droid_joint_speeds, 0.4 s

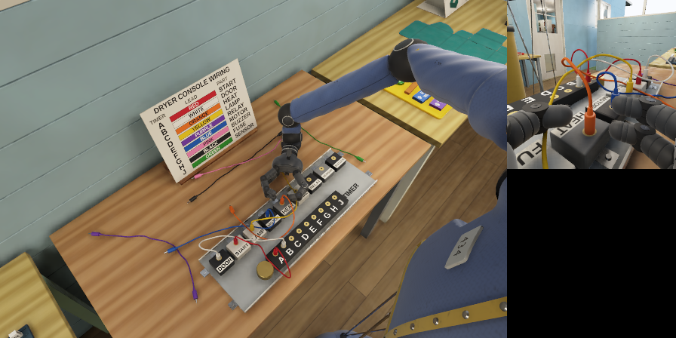R joints 48 57 -89 76 -63 70 81, 536 -320 60, -31 94 -11, 95 31 -5, 40, tips 0 -32 159, 15 31 160, -15 31 160. Torso joints 893. Base. Camera 307 243 1031, 31 -52 -80, -87 -49 -2

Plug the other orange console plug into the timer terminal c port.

[0.16, 0.01, -0.11, -0.06, -0.10, 0.06, -0.08, 0.74, 0.000, 0.000, 0.000, 0.000, 0.000, 0.000, 0.000, 0.000, 0.000, 0.001, 0.000, 0.000, 0.000]
